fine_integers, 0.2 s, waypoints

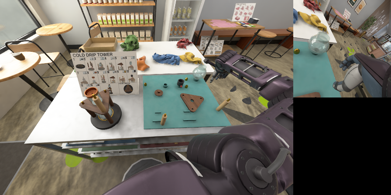R 341 -630 984, 0 0 -100, 18 -98 0, 40, tips 12 13 104, 20 66 105, 6 66 105, -8 34 56, -18 32 50. Base. Head -28 52. Camera 118 -37 1396, 55 -29 -78, -46 -89 0
34129,-62966,98373,31262,2791,-11,4006,1238,1306,10445,1966,6585,10520,558,6559,10529,-814,3390,5585,-1758,3249,5040,0,0,0,-4808,9003

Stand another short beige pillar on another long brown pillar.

34012,-63141,98288,31276,2776,-9,4047,1243,1314,10446,1972,6614,10475,560,6554,10533,-817,3396,5585,-1737,3242,5044,464,1479,-504,-4809,9002
